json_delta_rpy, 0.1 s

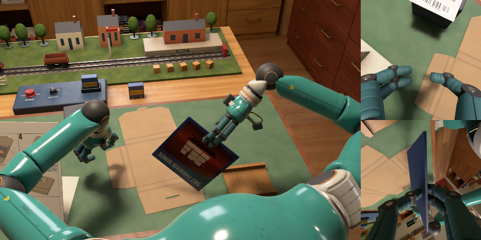R 431 -133 191, -5 72 -69, -84 35 42, 0, tips 0 -5 143, 12 10 146, -12 10 146. L 613 162 71, 35 4 -94, 28 -96 6, 31, tips 0 25 129, 12 -24 130, -12 -23 131. Base. Camera -270 212 920, 72 -26 -65, -35 -94 0

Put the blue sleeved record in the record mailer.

{"right": {"position": {"x": 2.1, "y": 4.2, "z": -0.3}, "rotation": {"roll": -0.9, "pitch": -2.5, "yaw": 3.2}, "thumb": {"thumb_x": 0.0, "thumb_y": 1.1, "thumb_z": -1.0}, "index": {"index_x": 0.0, "index_y": -1.0, "index_z": -1.0}, "middle": {"middle_x": 0.0, "middle_y": -1.0, "middle_z": -1.0}}}
